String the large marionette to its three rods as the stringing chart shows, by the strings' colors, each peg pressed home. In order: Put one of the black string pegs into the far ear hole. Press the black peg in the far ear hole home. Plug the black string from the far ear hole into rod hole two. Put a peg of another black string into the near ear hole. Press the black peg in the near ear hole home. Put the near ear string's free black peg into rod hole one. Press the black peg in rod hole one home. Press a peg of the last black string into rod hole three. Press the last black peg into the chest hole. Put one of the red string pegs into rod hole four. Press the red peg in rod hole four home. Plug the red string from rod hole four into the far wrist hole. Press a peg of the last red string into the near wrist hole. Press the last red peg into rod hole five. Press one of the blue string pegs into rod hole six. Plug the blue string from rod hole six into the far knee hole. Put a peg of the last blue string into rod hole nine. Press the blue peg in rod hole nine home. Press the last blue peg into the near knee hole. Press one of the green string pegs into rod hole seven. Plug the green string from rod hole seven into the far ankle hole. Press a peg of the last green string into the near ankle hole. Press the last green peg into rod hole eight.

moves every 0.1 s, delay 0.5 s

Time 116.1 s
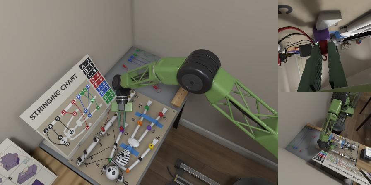C553 R475733367499550413600500499012e552628374

R500501500501500500510
R500501500501500500509
hold
hold
hold
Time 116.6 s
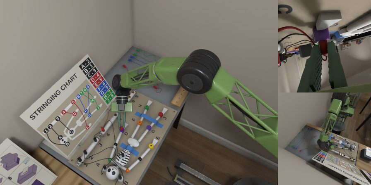C553 R475733367499550414600500499012e552628374

hold
R500499501
R500496506
R501491513502499500500
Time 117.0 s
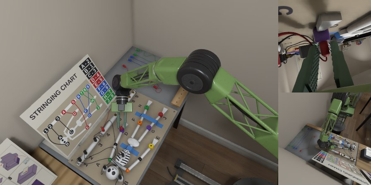C553 R475733367499551414600500499021e552628374

R503483525505497500500
R504476535509494500500
R507475543515491501500
R509476548520489502500
R510478551522487503500
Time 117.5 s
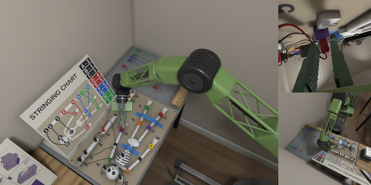C553 R476731370499552415600500499021e553627375

R509484553523486504500
R507490555524486505500
R506493557524485506500
R505497559523485508500
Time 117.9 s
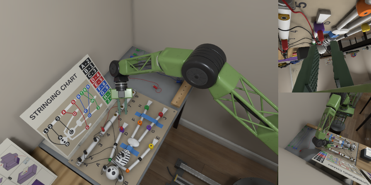C553 R479720388508569428599501512021e557622377

R502501562522486509500
R501503564522487510500
R498506564521487511500
R497508563520486512500
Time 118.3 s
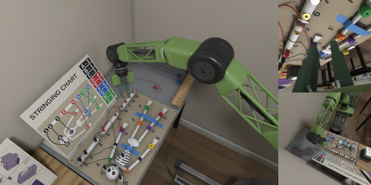C553 R482715412514589458595500533021e561616377

R495511563520486513500
R493513562519487514500
R490514560518487515500
R488518559518487515500
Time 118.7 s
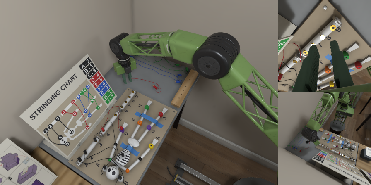C553 R482716439505599489586501551021e565614380

R487519556517487516500
R487521549514488516500
R488522543512489516500
R489521535511490514500
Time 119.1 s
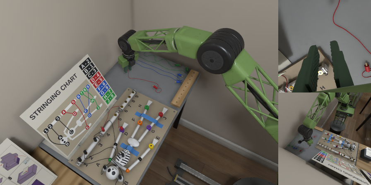C553 R479721466485598515574501567021e570615387

R492522527509492511500
R495517517506495508500
R498513509503498505500
R498507503502499502500
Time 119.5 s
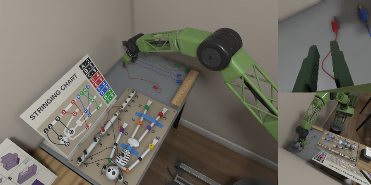C553 R473729488459586530560501580021e573622397

hold
hold
hold
R500501499499503500500
